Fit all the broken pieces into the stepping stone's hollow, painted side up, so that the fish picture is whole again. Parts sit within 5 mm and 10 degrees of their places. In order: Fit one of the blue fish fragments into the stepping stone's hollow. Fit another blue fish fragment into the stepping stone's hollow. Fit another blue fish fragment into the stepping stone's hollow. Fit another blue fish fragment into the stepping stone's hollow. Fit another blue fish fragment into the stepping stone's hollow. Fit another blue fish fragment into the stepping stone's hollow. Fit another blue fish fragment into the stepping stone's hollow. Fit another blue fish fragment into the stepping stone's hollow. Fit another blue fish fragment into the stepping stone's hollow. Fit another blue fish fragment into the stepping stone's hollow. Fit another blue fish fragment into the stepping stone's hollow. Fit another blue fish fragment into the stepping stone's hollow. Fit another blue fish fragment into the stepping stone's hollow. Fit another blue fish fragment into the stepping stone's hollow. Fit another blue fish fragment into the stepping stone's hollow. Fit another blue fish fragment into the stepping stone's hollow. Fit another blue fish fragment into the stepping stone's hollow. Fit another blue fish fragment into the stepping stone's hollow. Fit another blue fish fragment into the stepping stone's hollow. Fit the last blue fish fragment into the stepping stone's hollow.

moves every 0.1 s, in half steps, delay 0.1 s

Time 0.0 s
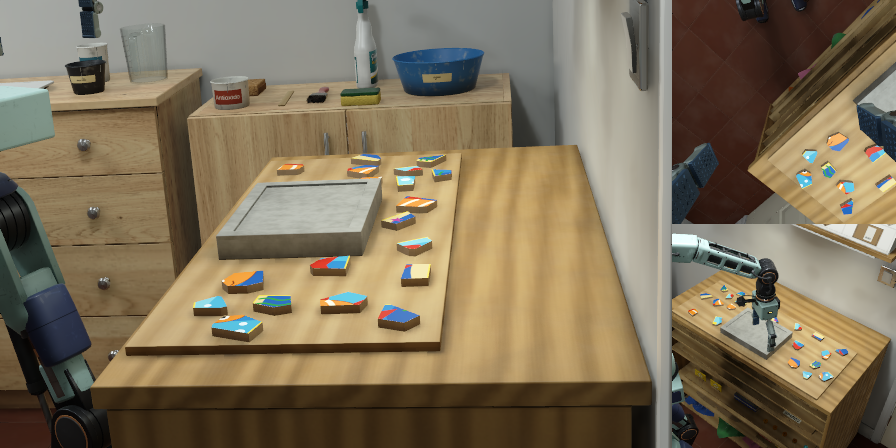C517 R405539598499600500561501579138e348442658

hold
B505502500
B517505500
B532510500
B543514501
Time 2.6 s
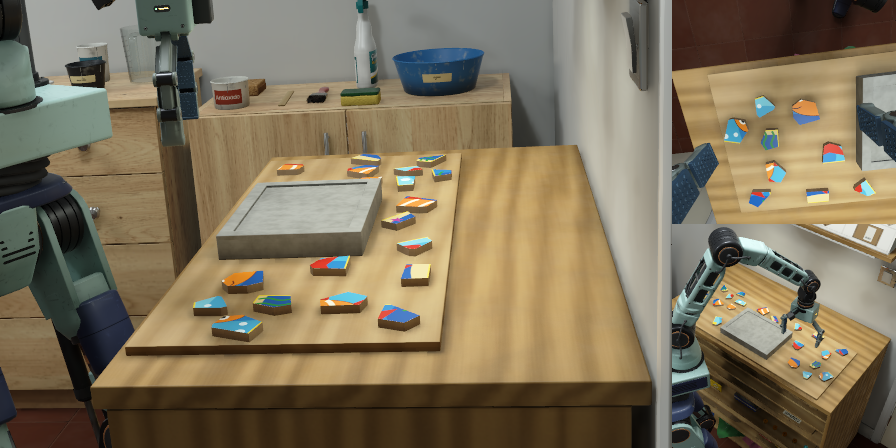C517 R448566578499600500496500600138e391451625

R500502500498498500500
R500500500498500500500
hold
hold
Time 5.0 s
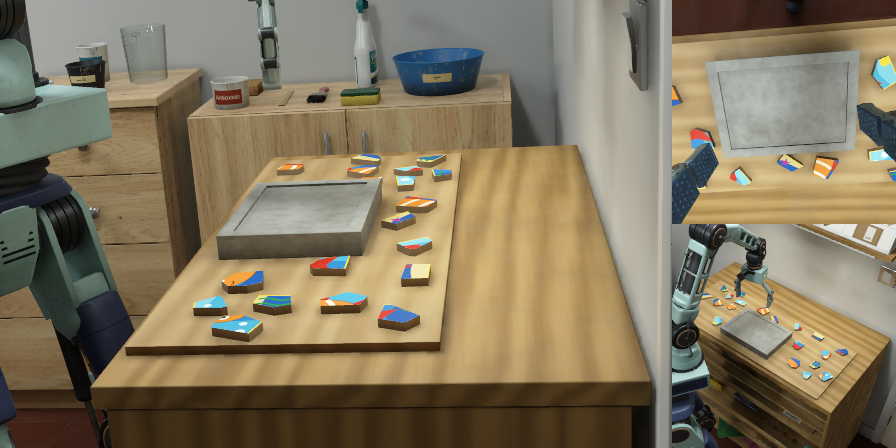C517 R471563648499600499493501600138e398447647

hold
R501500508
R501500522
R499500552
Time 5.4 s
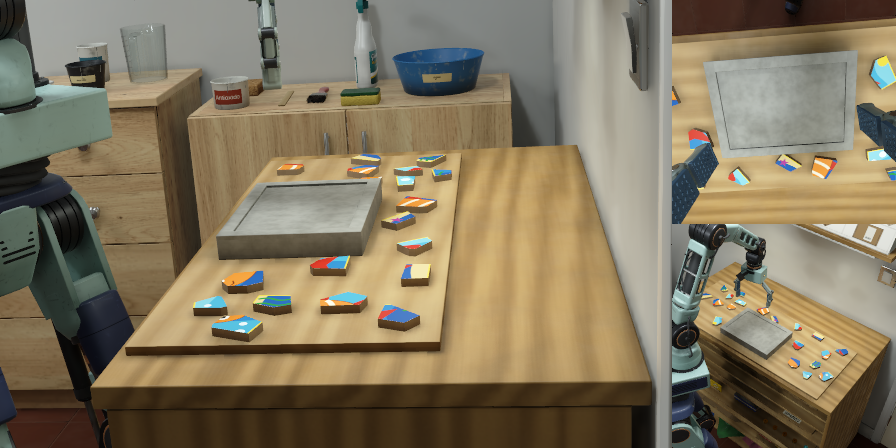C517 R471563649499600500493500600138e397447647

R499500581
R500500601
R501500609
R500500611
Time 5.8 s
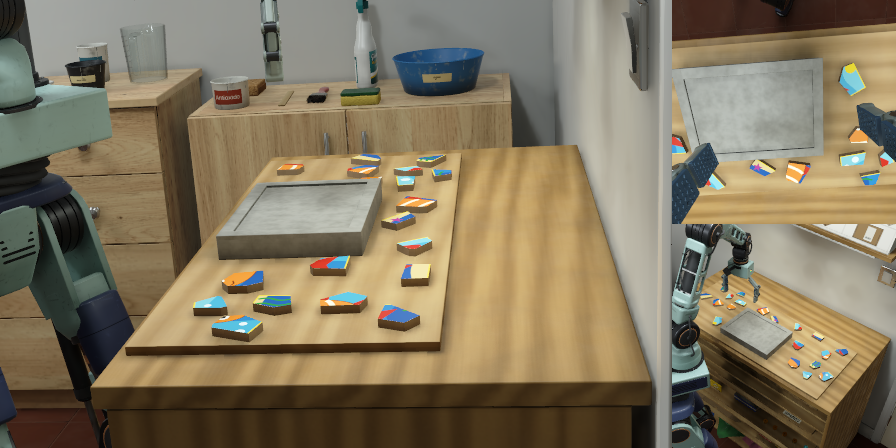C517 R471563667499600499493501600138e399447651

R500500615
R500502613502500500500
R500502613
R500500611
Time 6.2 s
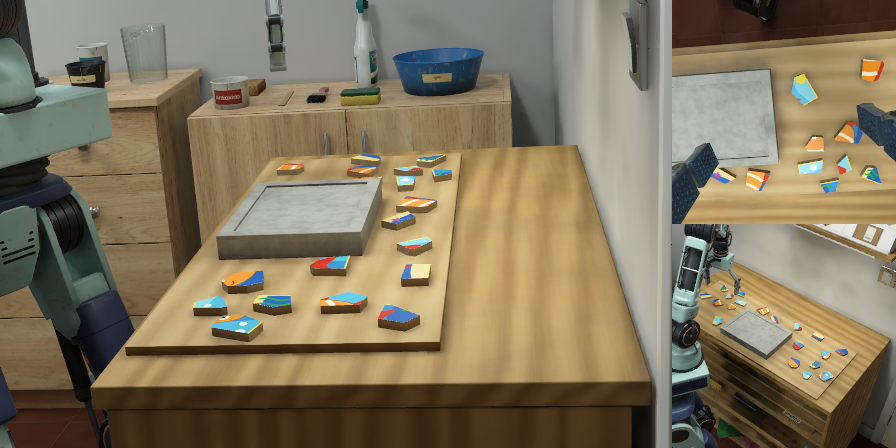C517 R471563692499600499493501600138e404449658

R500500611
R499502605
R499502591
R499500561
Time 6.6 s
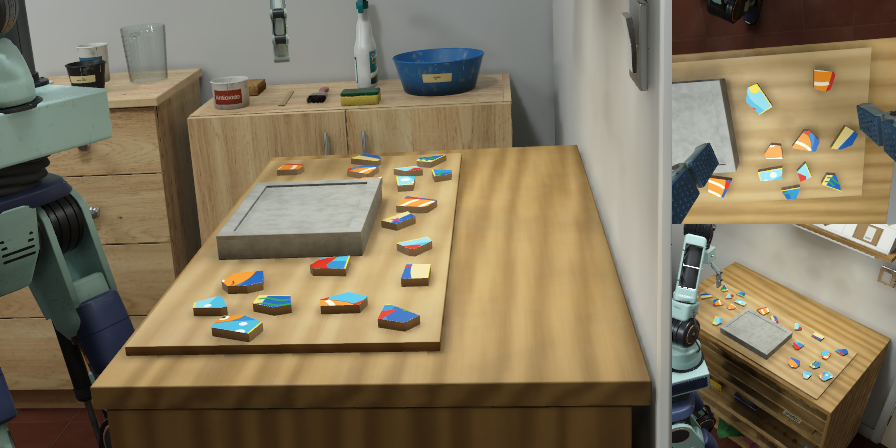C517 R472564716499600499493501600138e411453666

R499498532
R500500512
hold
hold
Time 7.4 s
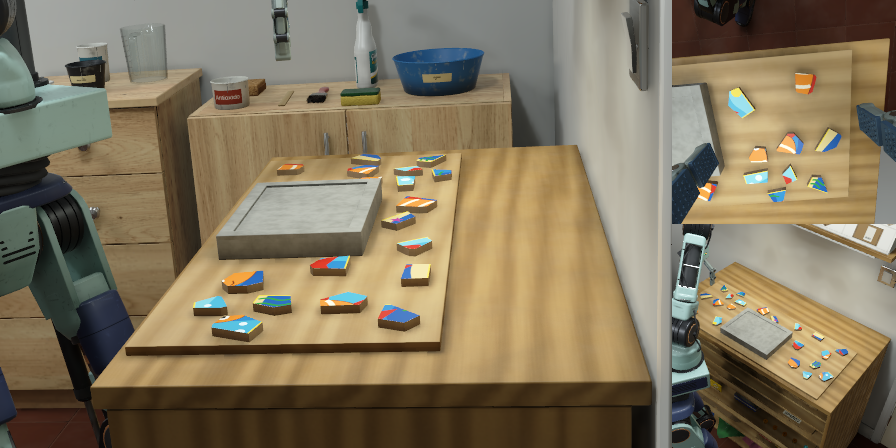C517 R472565723500600500495500600135e414456671

R554562530500534500460
R569576540500542500460
R575582543500546500460
R577586543500548500462
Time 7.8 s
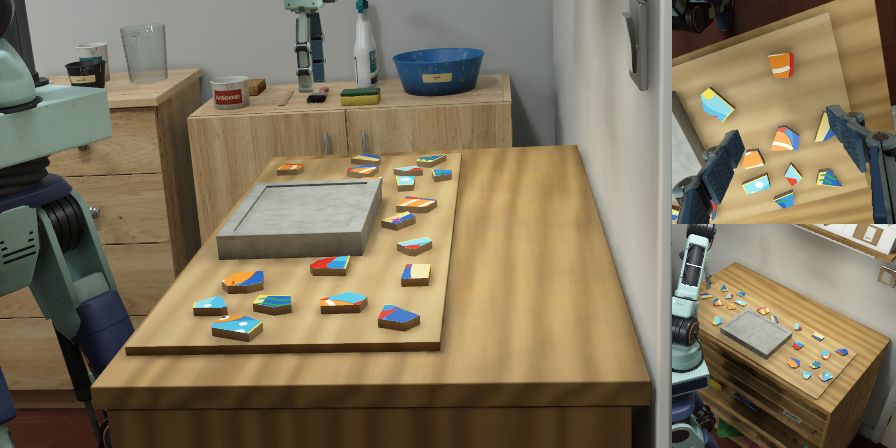C517 R485578730499600499522501598083e426466677

R576586545500548498500
R571580540501544496500
R562570535501538496500
R543548524500528498500
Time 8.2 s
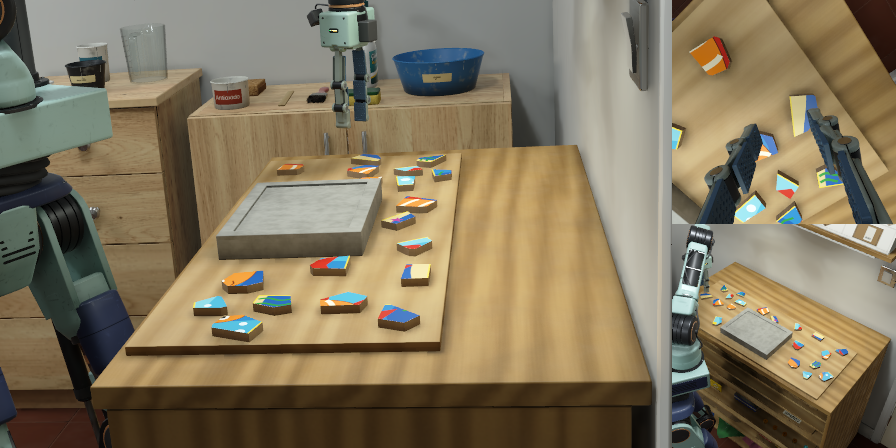C517 R501596739499600499554501584052e438488689

R522522513500514498500
R509506505
R504502503502502498500
R502500500
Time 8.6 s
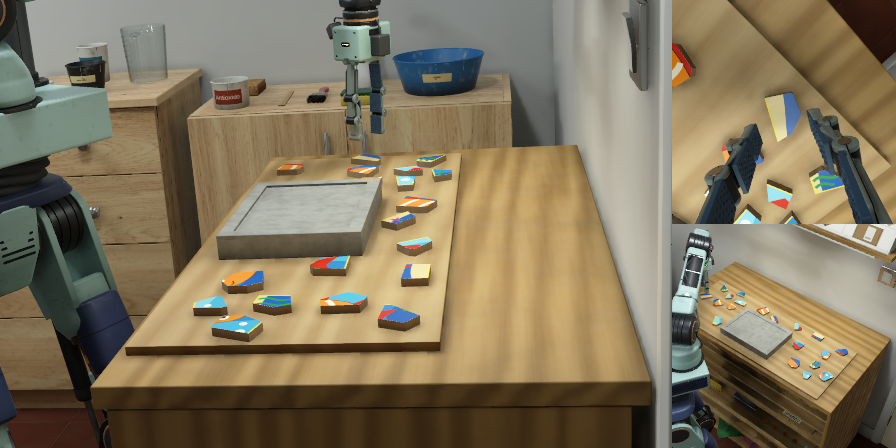C517 R505601742499600499562501579052e442498694

hold
R500502500
R500514500
R500528500
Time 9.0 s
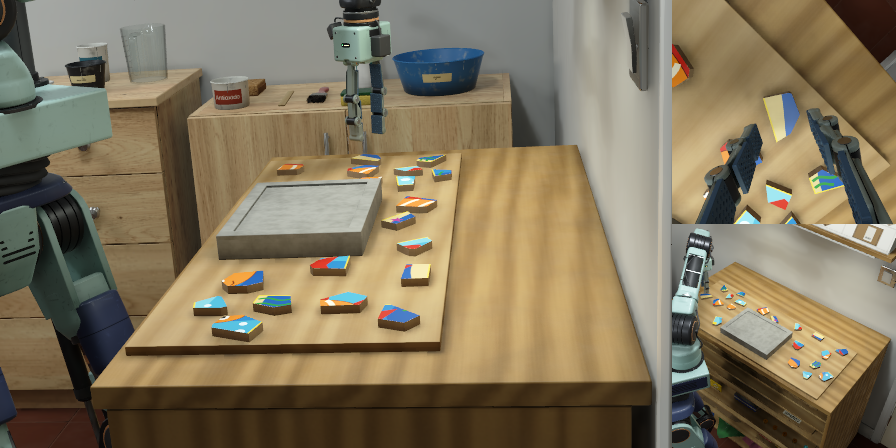C517 R506602742499600500562500578052e442498694

R500536500
R498538500
R500530500
R498522500
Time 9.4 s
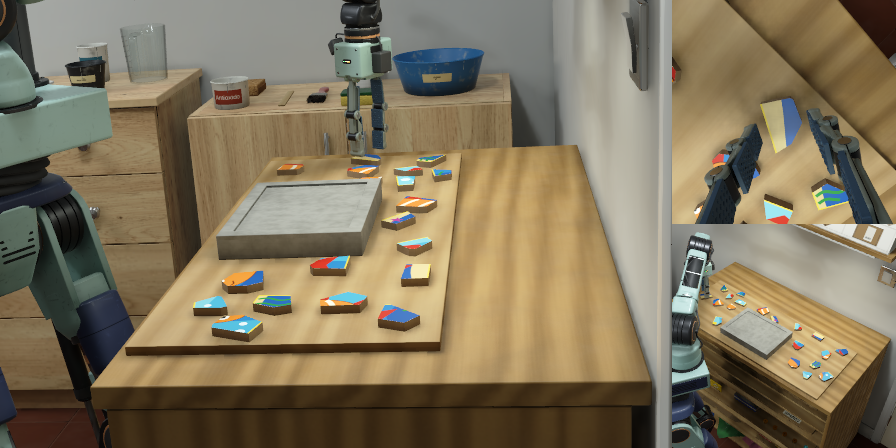C517 R506609742499600500562501578052e443501695

R500514500
R500506500
R500502500
R500500500500502500460
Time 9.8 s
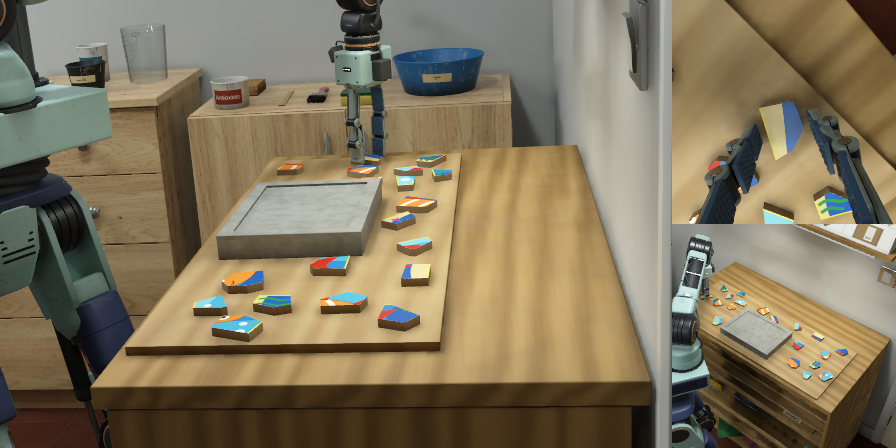C517 R506612742499600500562500578052e443503695

R500500500500502500460
R500500500500500500460
R500500500500500500460
R500500500500500500490
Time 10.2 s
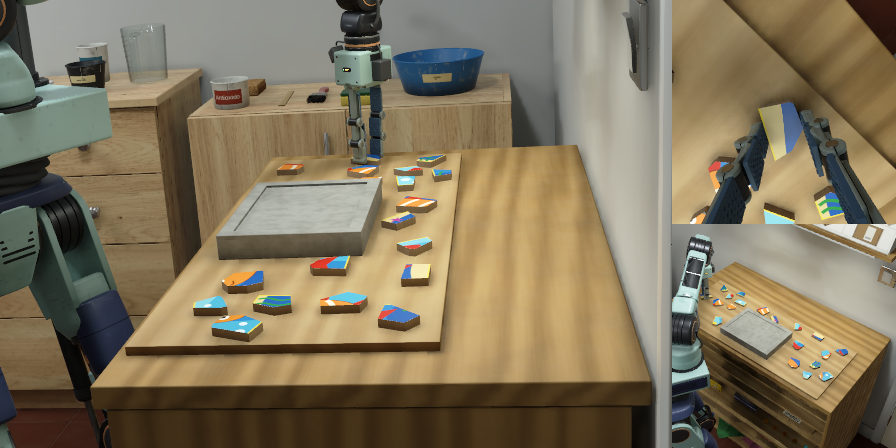C517 R506612742499600500563500578037e443503695

R500500500500500500490
R500500500500500500490
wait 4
R500488500
R500472498
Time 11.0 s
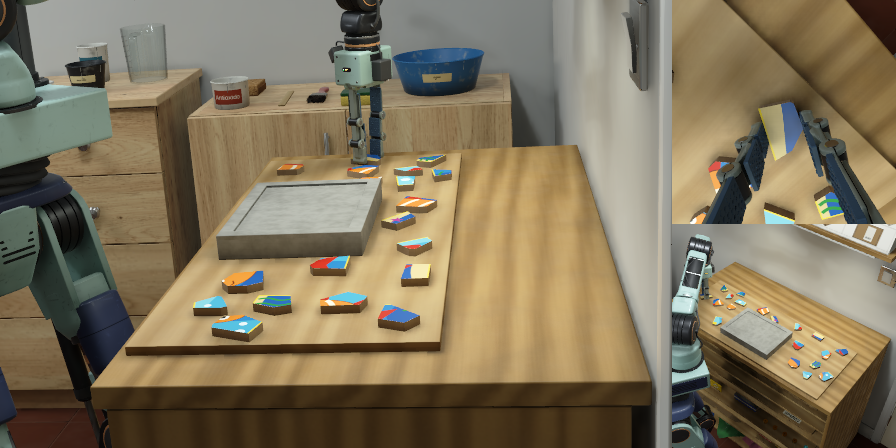C517 R506612742499600500563501578037e443503695

R494446483500504500500
R485428464500510500500
R473430434500518500500
R463450406498526502500
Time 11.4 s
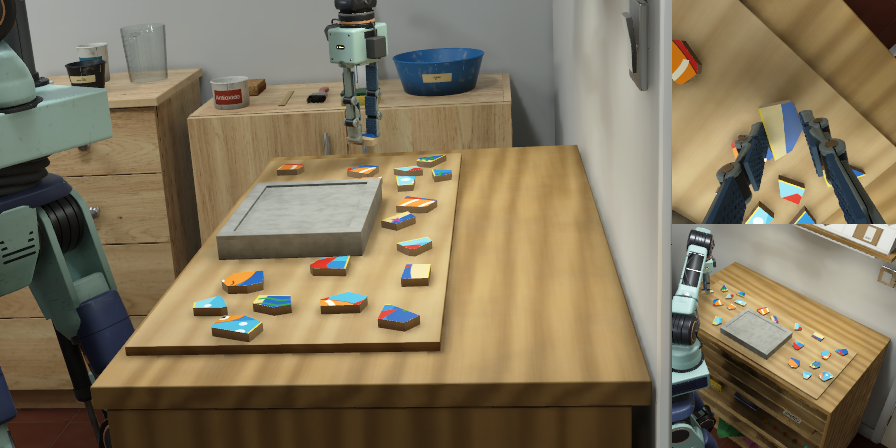C517 R503599736500600500567499574037e441493692

R457474391498530502500e471422435
R454490382500532502500e471432435
R452498380500532502500e468440443
R452498384500532502500e467448449
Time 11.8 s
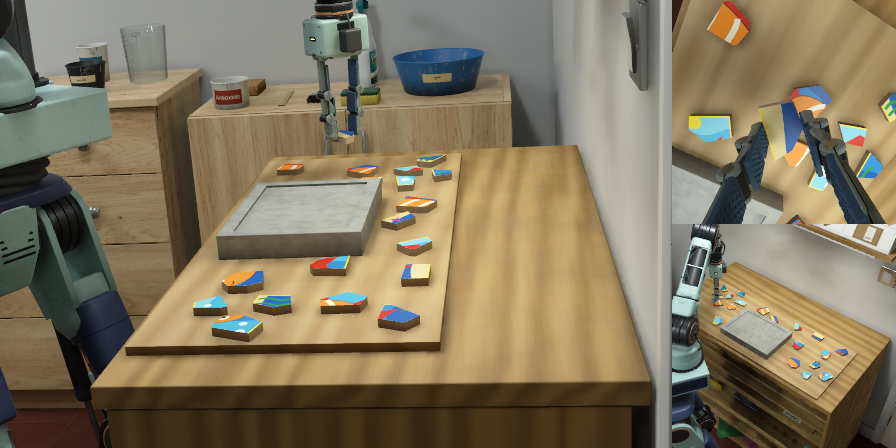C517 R494595712500600500582500557037e433475678

R454498384498532502500e466456453
R454498382498532502500
R454498384498532502500
R454500382498532502500
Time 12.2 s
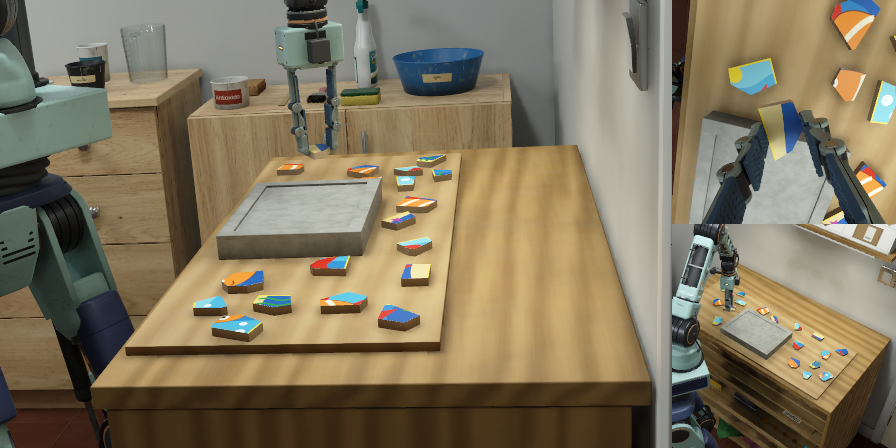C517 R483594686500600500593500536037e425464667

R454500386500530502500
R454500386500532502500
R452504382498532500500
R456510385498530500500
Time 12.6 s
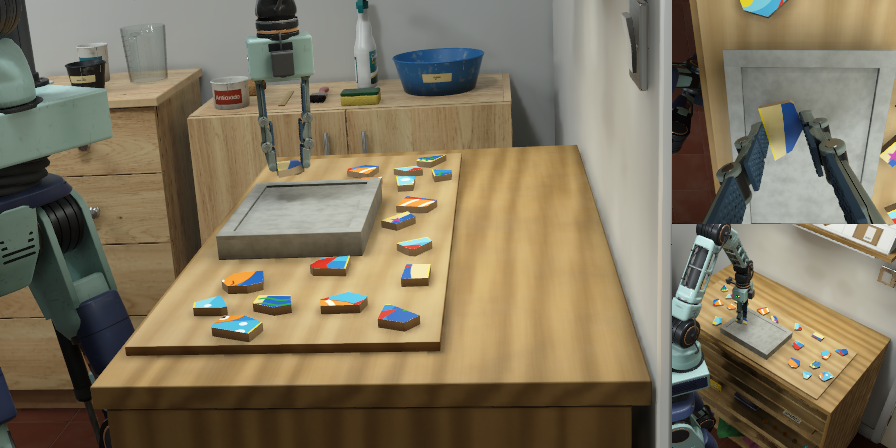C517 R473595661500600500599500512037e418458657

R457516391498530502500
R463514408500526502500
R474510438498516500500
R487506466498510500500
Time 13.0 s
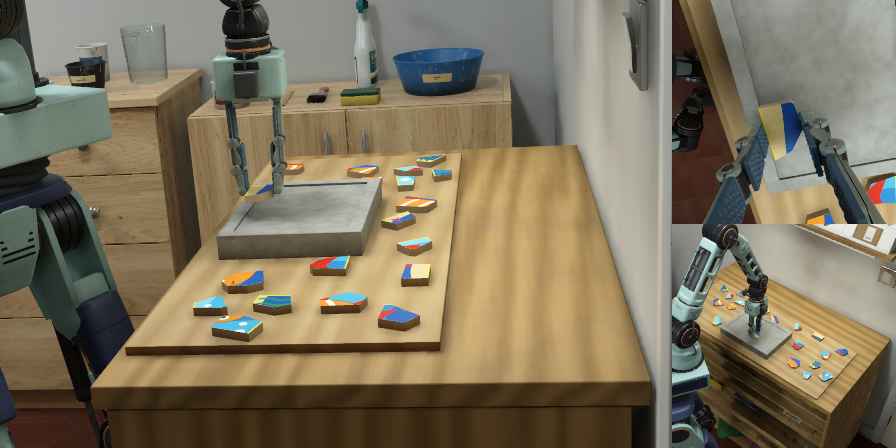C517 R464598639499600500600501491037e415456648

hold
R498500498
hold
hold
R502508502
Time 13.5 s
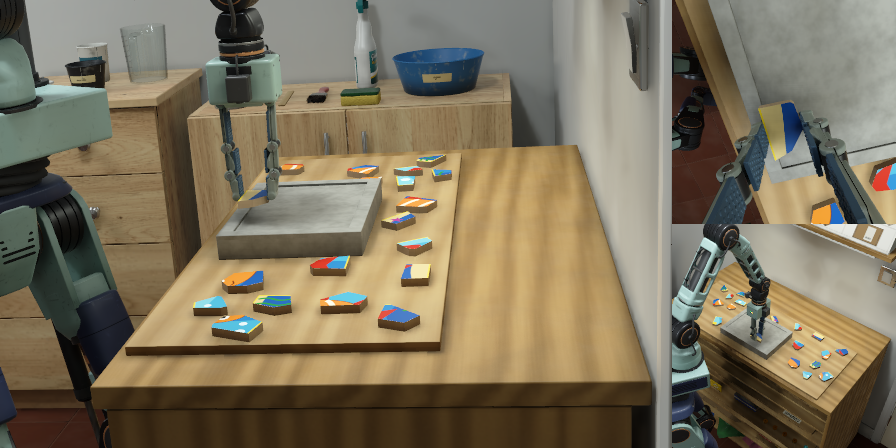C517 R462598636499600500599501488037e415456647

R504516503
R502520500
R500524500
R500520500
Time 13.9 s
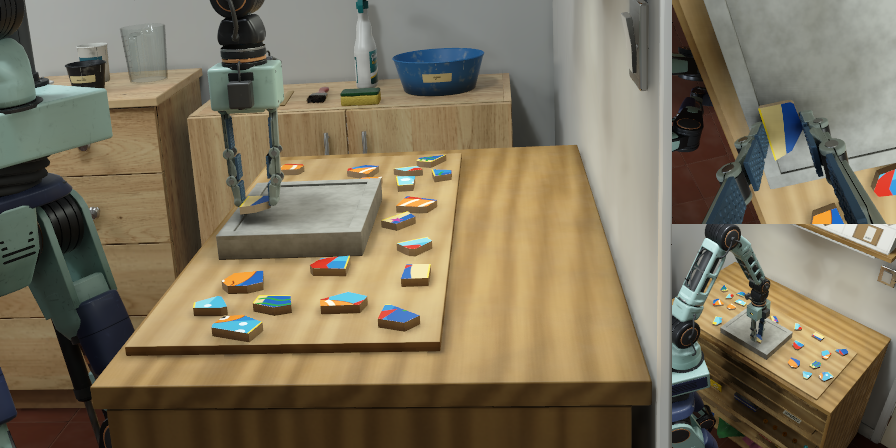C517 R463601636499600500599501488037e417458646

R500514500
R500508500
hold
hold
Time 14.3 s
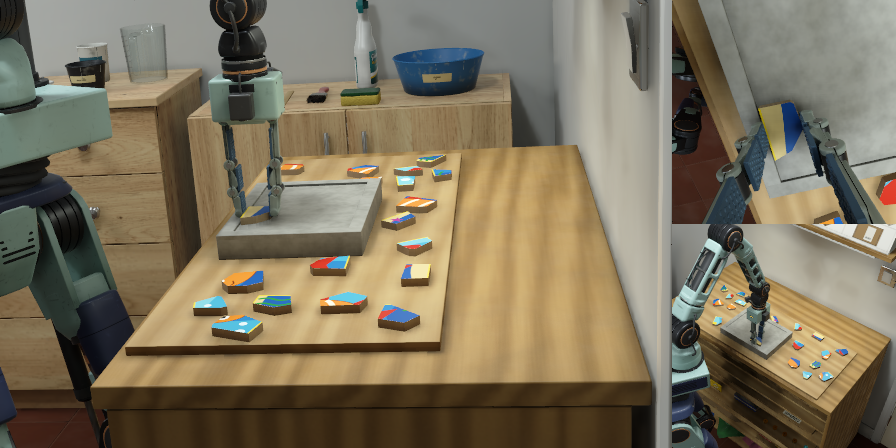C517 R463604636499600500599501488037e419460646

R500500500500500500510
R500500500500500500508
hold
hold
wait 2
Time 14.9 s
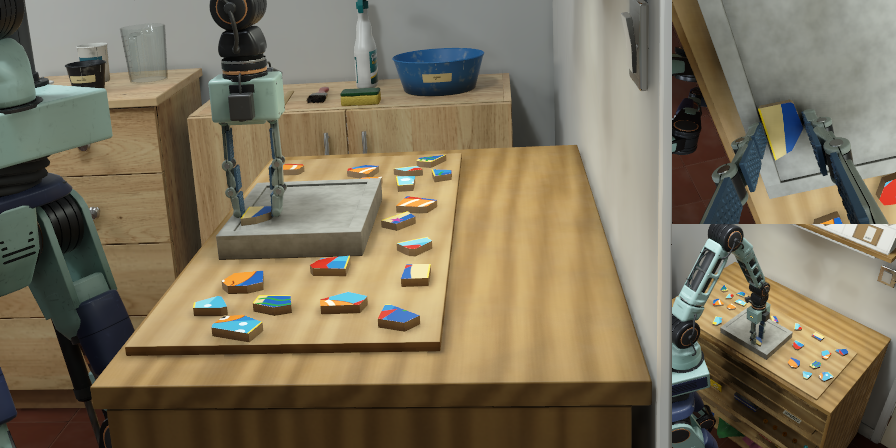C517 R463604636499600500599501488045e419460646

hold
hold
R500488500
R500476500
R507462495500500500503
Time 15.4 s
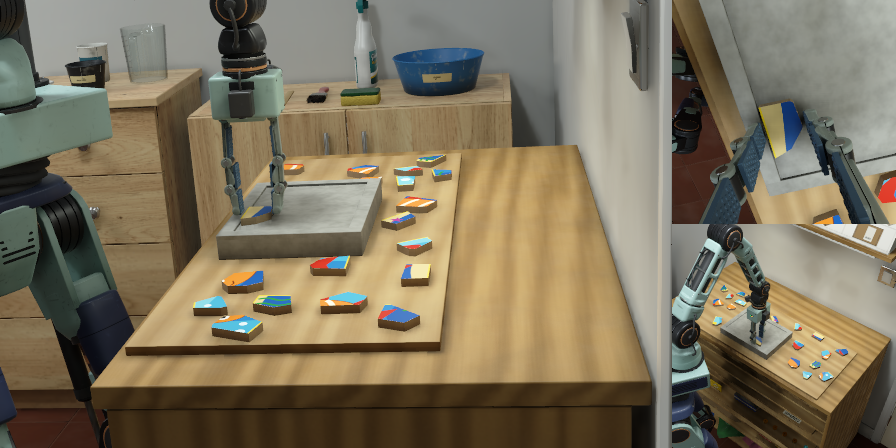C517 R463603636500600500599500488045e419459646

R516456486
R538470463
R559492442
R575500428e536536457
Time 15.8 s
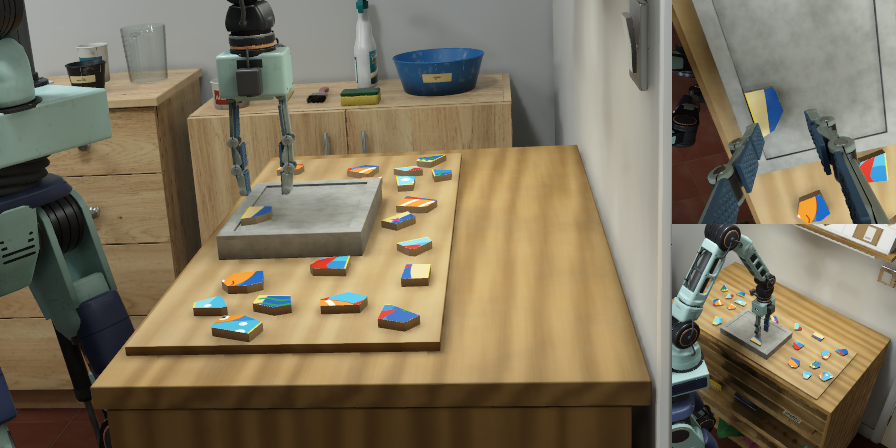C517 R469595631500600500599500488048e415457645

R580502422
R580502418
R582502419
R582502419
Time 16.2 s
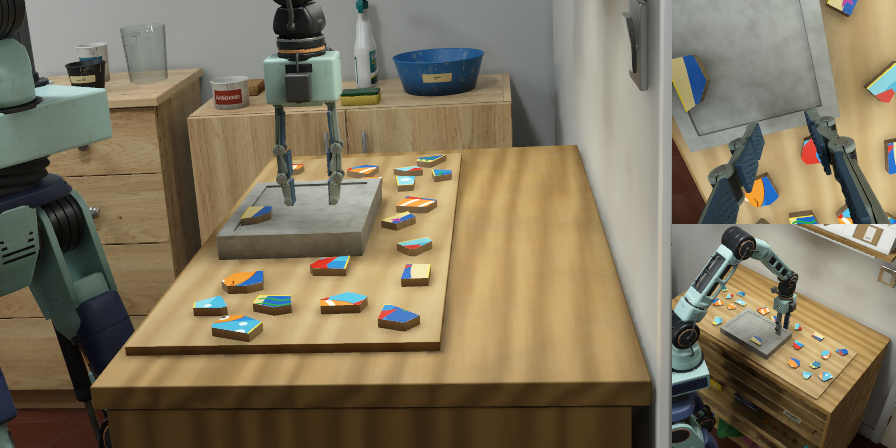C517 R486596614499600500599501488048e424466636

R582502421
R582504419
R580510422
R573520426
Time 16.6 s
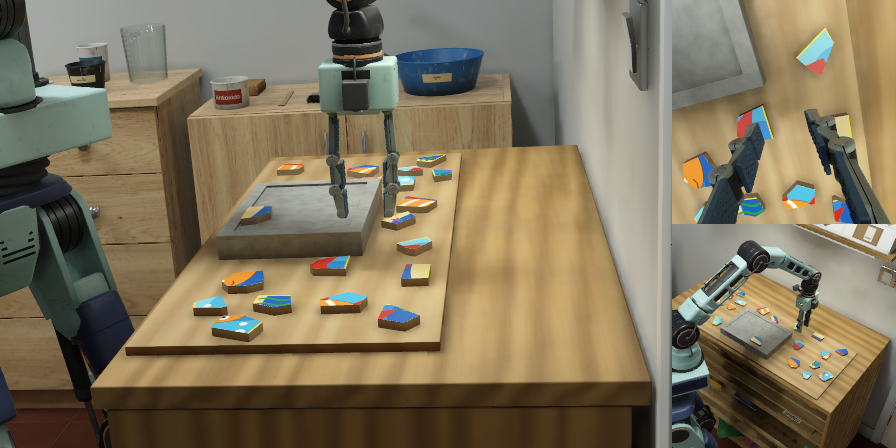C517 R504596596498600500599502488048e434481627

R566526435
R547522456
R525514477
R512504490499502496500
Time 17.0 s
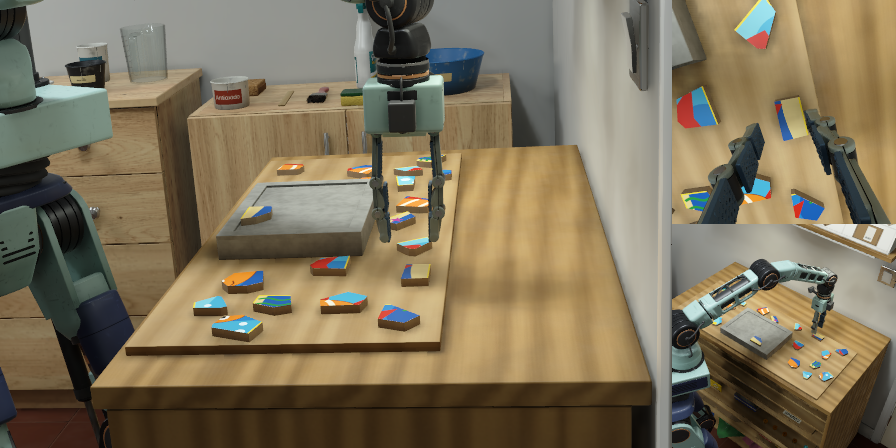C517 R515601584498600500599502488048e442502620

hold
hold
hold
hold
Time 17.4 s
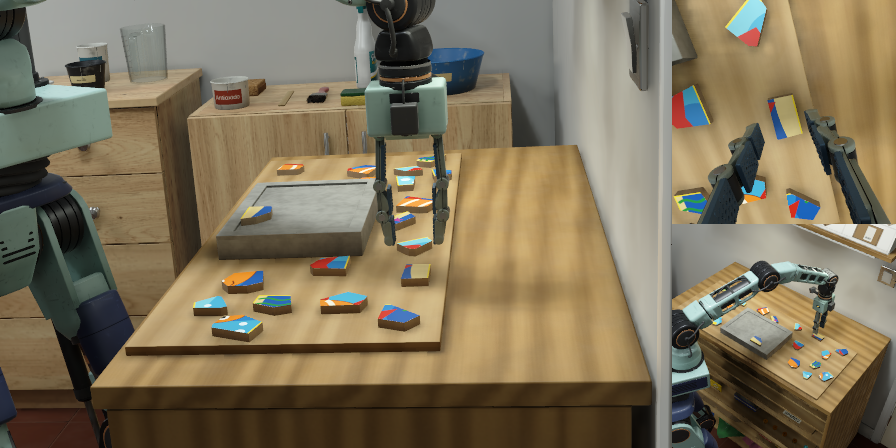C517 R516601583500600500599500487048e442503620

R500514500
R498528498
R496536497
R496536497
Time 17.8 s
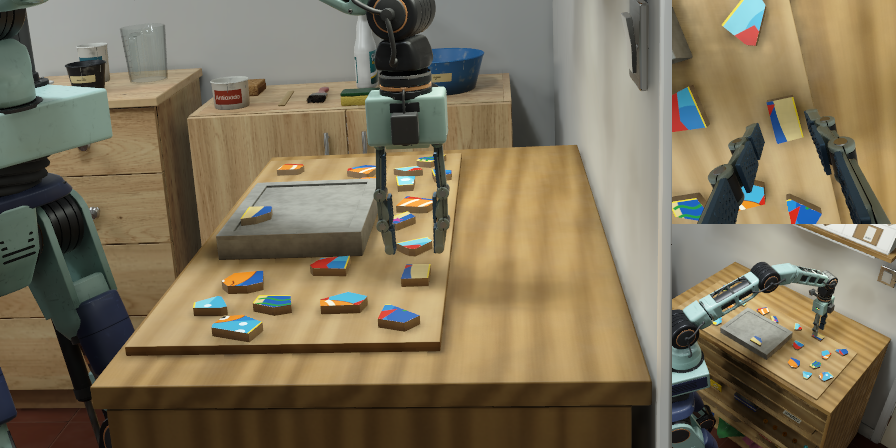C517 R516605583500600500599500487048e442505619

R498530500
R500522500
R500514500
R500508500
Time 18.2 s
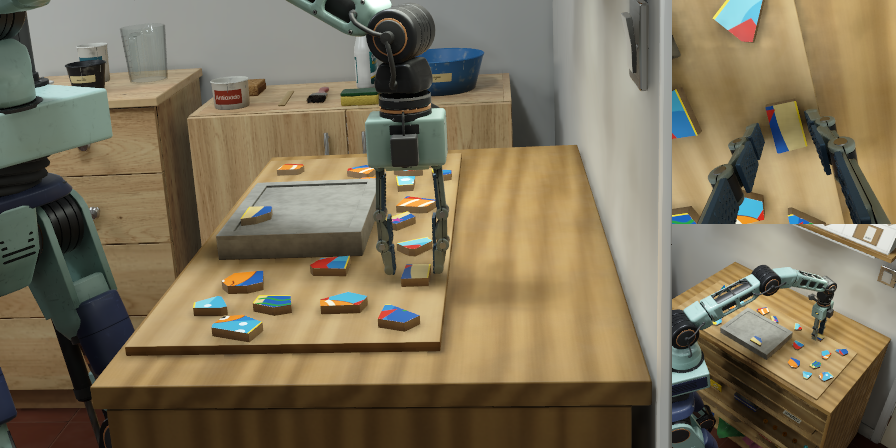C517 R516611583500600500599500487048e443508619

hold
hold
R502498500500500500460
R502498500500500500460
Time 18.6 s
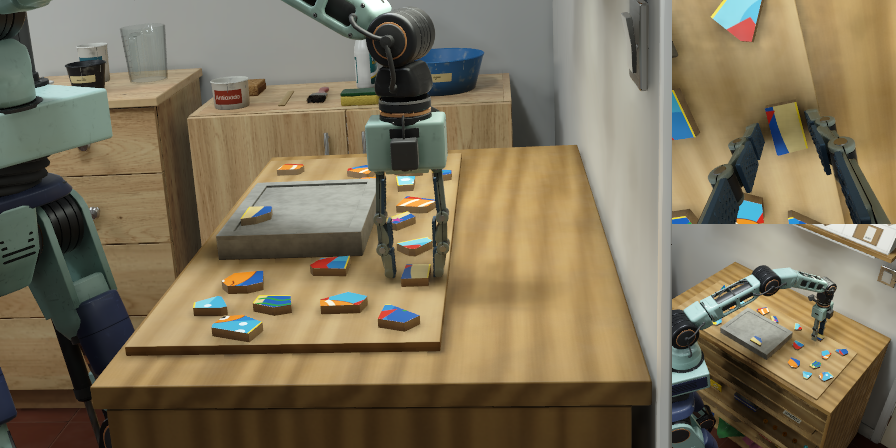C517 R516612583500600500599500487048e443509619

R500500500500500500460
R500500500500500500462
hold
hold
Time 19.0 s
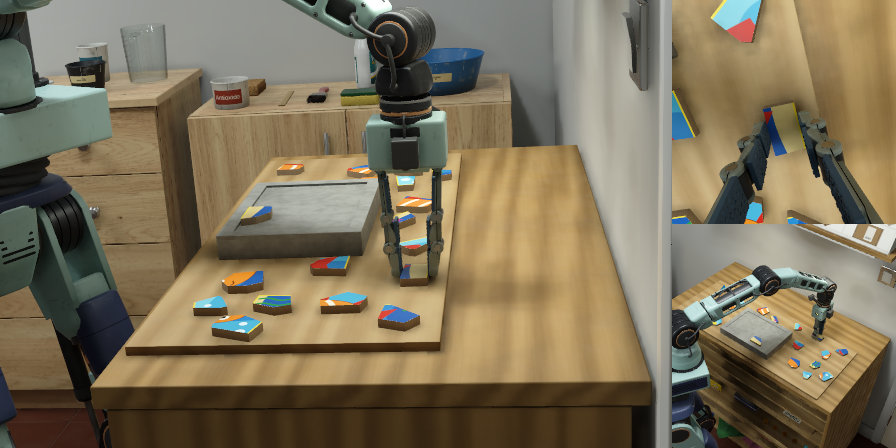C517 R516612583500600500599500487032e443509619

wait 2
R500490500
R498474502500498500500
R493446509500488500500
R485426520500474500500
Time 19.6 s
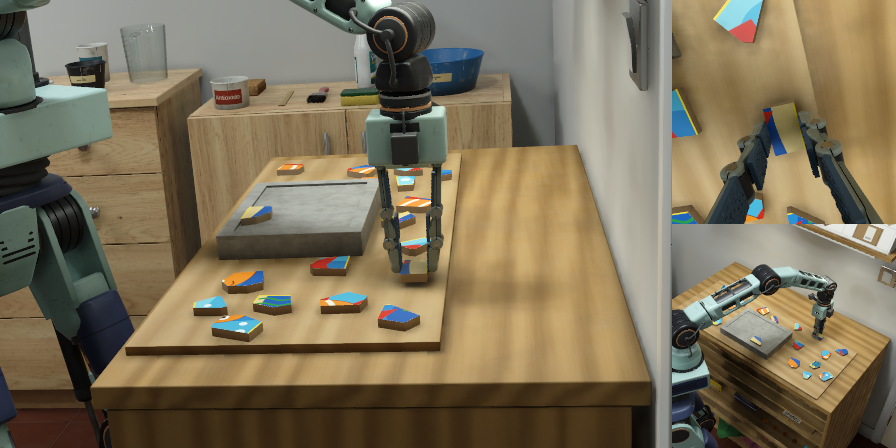C517 R516609583500600500599500488032e443507619

R470432538500450502500
R458452555502428502500
R453476562502418502500e459426506
R450490566502416502500e459438502
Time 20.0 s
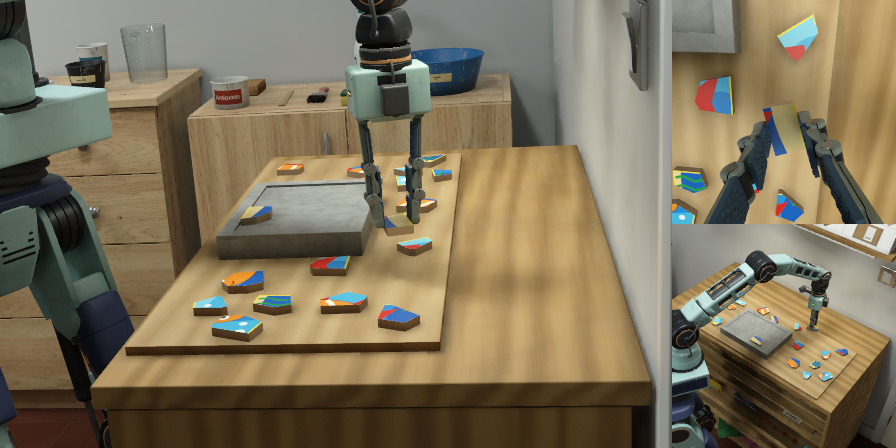C517 R510596591500600499597500524032e437489622

R448498565502414500500
R448500567502412500500
R448500565500412502500
R448498567500412502500
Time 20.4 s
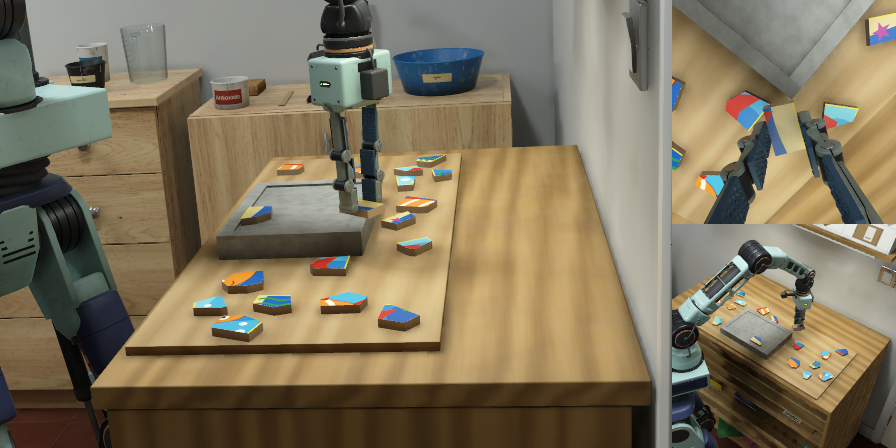C517 R498595605500600500562500578032e428476623

R448498565502414500500
R449498563502414500500
R451500564502412502500
R450500566502412502500
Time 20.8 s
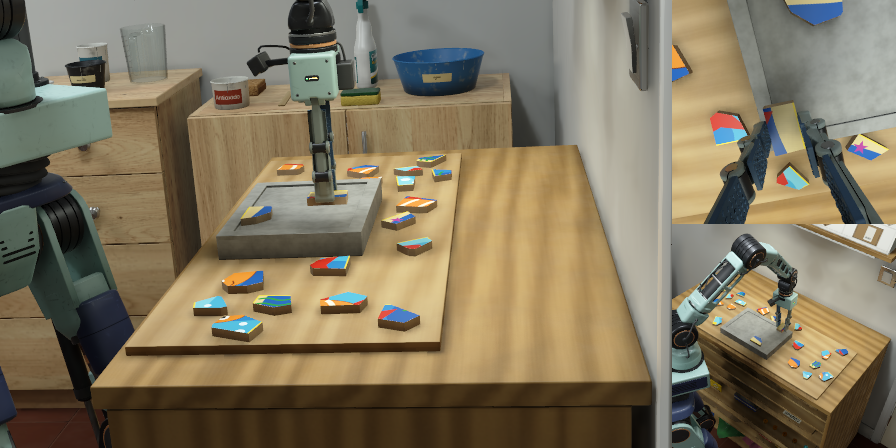C517 R487595620500600499499501600032e420468624

R448500565502412500500
R448502565502414500500
R448508565502414500500
R450512566502416500500
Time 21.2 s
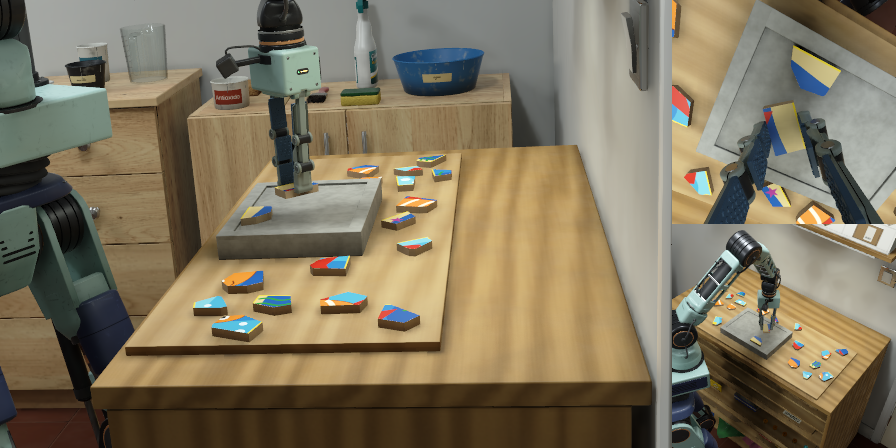C517 R476595634500600500436500577032e415463625

R453512562500420500500e492498497
R458512553500430500500e497500495
R471510536502452502500
R485506518502476502500
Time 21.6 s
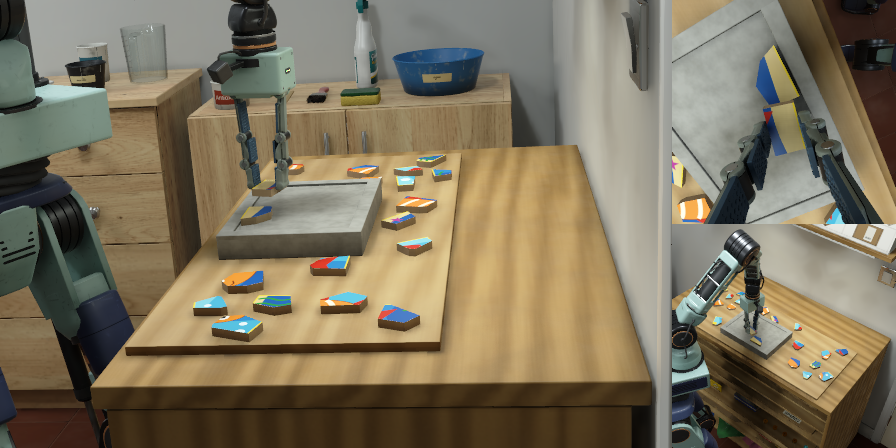C517 R465598647500600499404500527032e413462625

R493502507500490500500
hold
R500500500500500500500
hold
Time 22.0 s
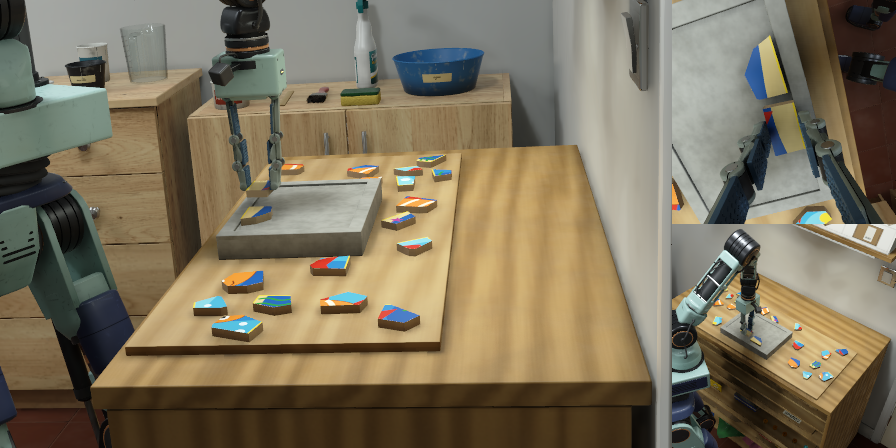C517 R463598650500600499401500515032e413462625

hold
R501506496
R501514494500502500500
R501520496
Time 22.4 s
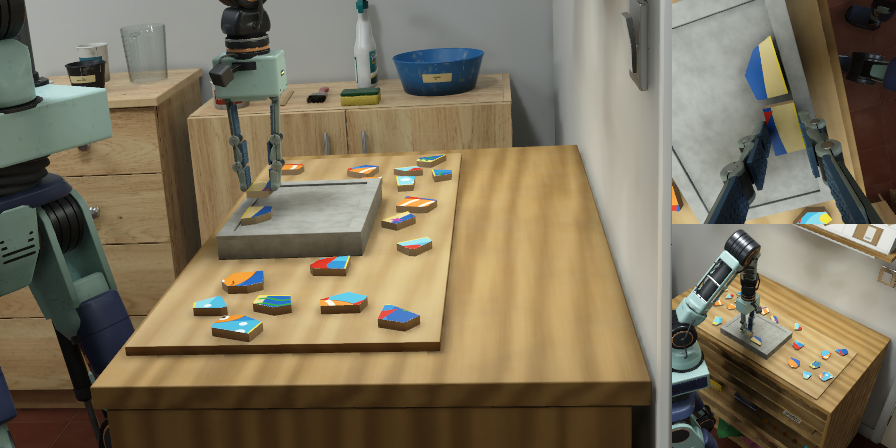C517 R463599649499600499401500515032e413462625

R500522498
R500520500
R500514500
R500508500
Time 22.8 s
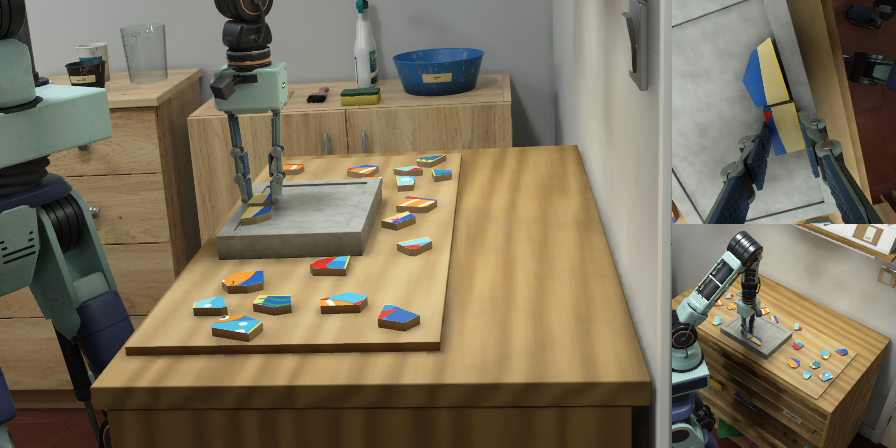C517 R464604649499600500401499516032e416465625

hold
hold
R500502500500500500510
R500502500500500500508
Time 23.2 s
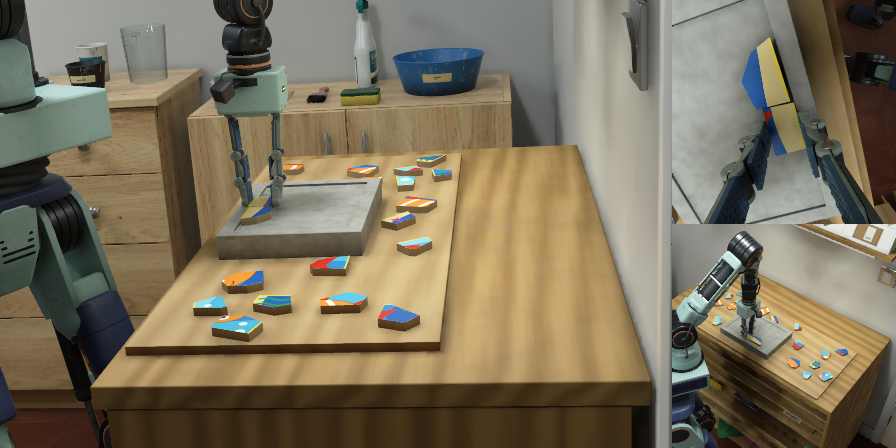C517 R464604649500600499401500516032e417465625

hold
hold
hold
hold
R500488500
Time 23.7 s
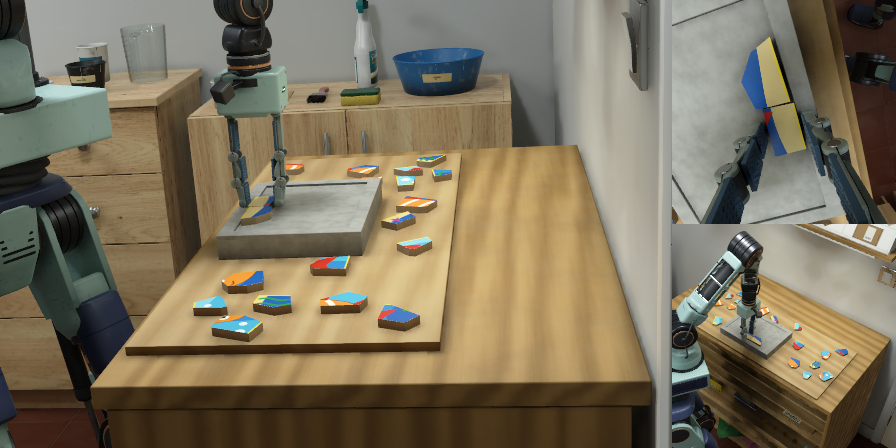C517 R464605649500600499401500516040e417465625

R500474500500500500520
R501460490
R504454474500498500500
R506468442500494500500
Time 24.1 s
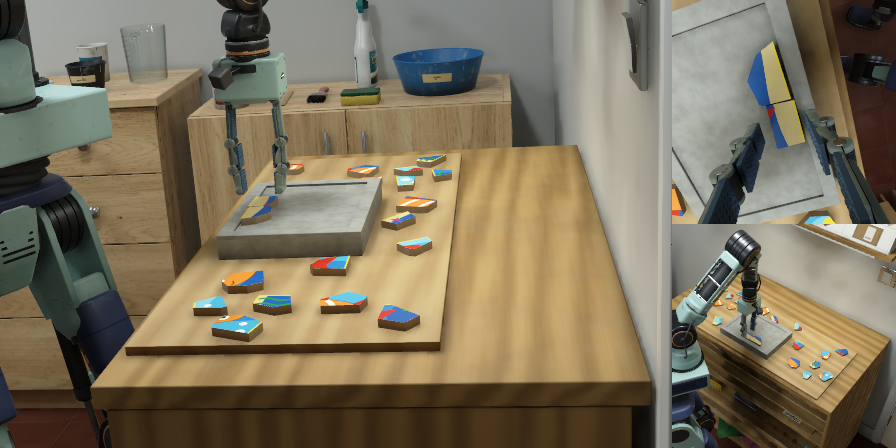C517 R464598647500600499401500516052e413462625

R509488408500492500500
R512500385502492500500
R514502375502490500500
R512502374500490500500
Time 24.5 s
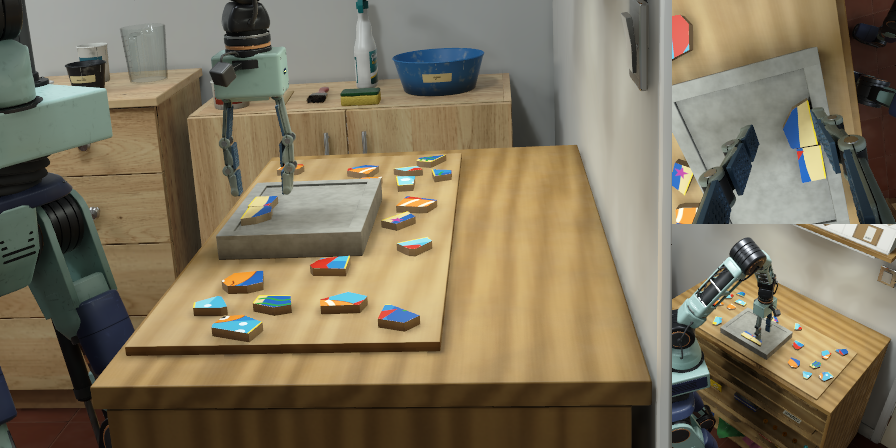C517 R466595627499600500401499510060e406463616

R514500371498490500500
R514500375498490500500
R514502375498490498500
R512506372498490498500
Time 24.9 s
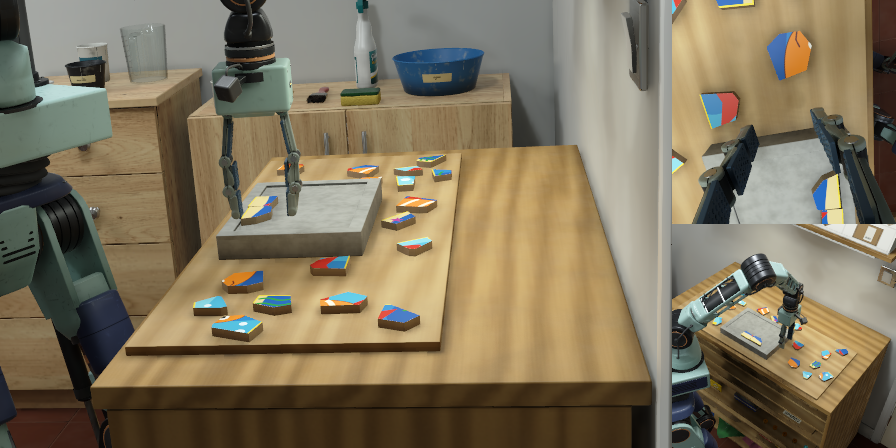C517 R468595598499600501400499502060e401470602

R512510374498490500500
R513520383498490500500
R511526394496492499500
R506522430
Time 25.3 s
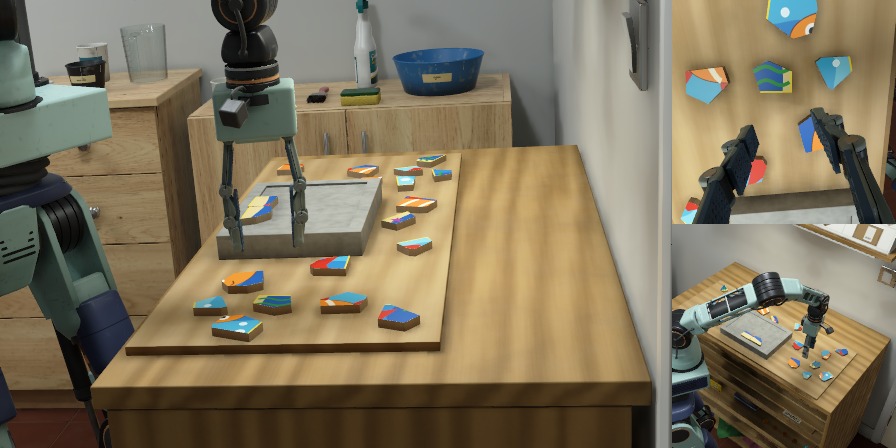C517 R471598572499600501400499495060e399481591

R503514464498498498500
R502506486
hold
R502500502
